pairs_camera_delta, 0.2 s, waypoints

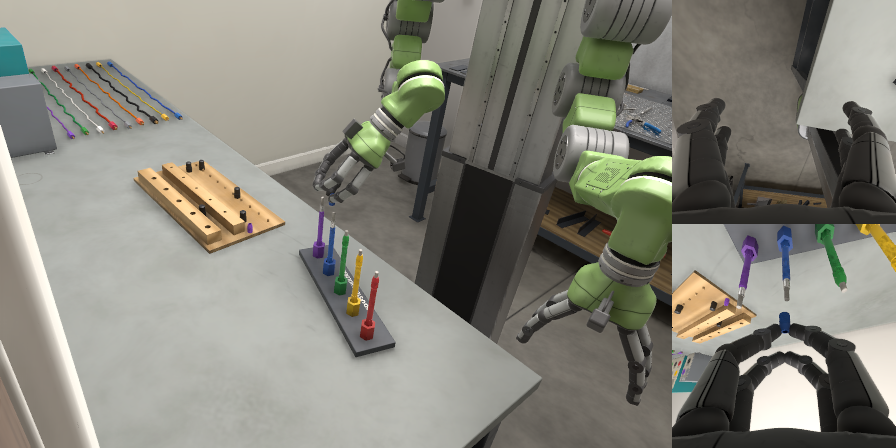R -18 -69 937, -67 69 29, 20 54 -81, 5, tips 18 -9 147, 18 12 147, -18 6 146, -18 -6 146. L 338 183 677, -8 84 54, -76 -40 51, 126, tips 18 74 147, 18 -74 147, -18 -74 147, -18 74 147. Base. Camera 670, 8 -84 -54

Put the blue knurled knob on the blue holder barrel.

R: position x=+7 y=+7 z=+3 rotation rx=+0.4 ry=+0.0 rz=-0.5 grip=-5 thumb thumb_x=+0 thumb_y=+7 thumb_z=-3 index index_x=+0 index_y=-10 index_z=-4 middle middle_x=+0 middle_y=-7 middle_z=-3 ring ring_x=+0 ring_y=+7 ring_z=-3 | L: position x=+0 y=+0 z=+0 rotation rx=-0.1 ry=+0.0 rz=+0.0 | base forward=+0 left=+0 turn_left=+0.0
